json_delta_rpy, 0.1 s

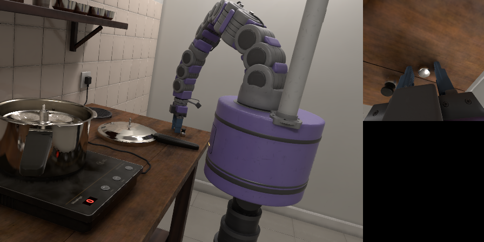R 358 -406 14, 0 0 -100, 45 -89 0, 45. Base. Camera 137 1018 450, 13 -96 -26, -97 -18 17

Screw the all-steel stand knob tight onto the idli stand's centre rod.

{"arm": {"position": {"x": 0.1, "y": 0.0, "z": 0.0}, "rotation": {"roll": -0.1, "pitch": 0.3, "yaw": 0.0}}}
